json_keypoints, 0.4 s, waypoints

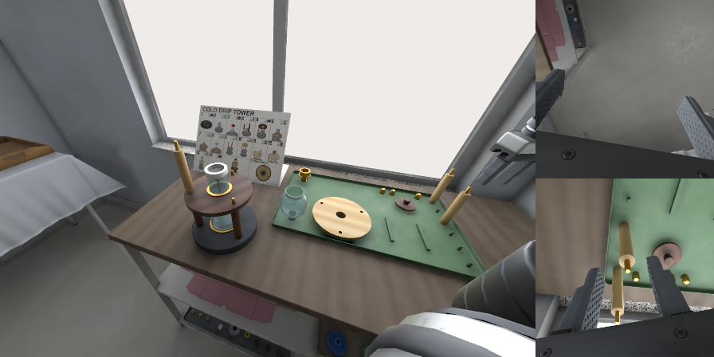R 153 -733 200, 12 -6 -99, 47 88 0, 42. L 307 274 471, 0 -1 -100, -34 94 -1, 110. Base. Head -31 35. Camera 116 -45 466, 71 -42 -57, -51 -86 0
{"right": {"points": [138.8, -725.9, 319.3, 138.7, -760.9, 200.3, 168.0, -705.8, 200.5]}, "left": {"points": [307.1, 275.1, 590.9, 285.4, 335.4, 470.4, 329.5, 213.1, 471.3]}, "base": [0.0, 0.0, 0.000], "head": [-0.536, 0.603]}

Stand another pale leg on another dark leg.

{"right": {"points": [160.6, -739.0, 257.1, 160.5, -774.0, 138.2, 189.8, -718.9, 138.3]}, "left": {"points": [307.1, 275.0, 590.9, 285.4, 335.3, 470.4, 329.5, 213.1, 471.3]}}
